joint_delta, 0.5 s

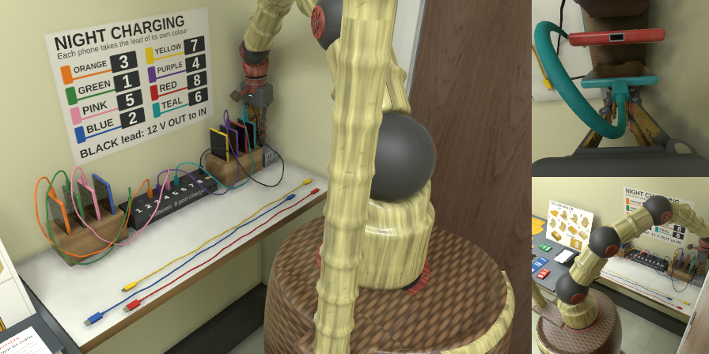R joints 29 45 20 66 -5 45 64, 665 -373 85, 2 -8 -100, 100 0 2, 9. Torso joints 260. Base. Camera -239 533 695, 60 -62 -51, -72 -70 0

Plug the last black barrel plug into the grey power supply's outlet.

R500496503505500495500510 B500500500
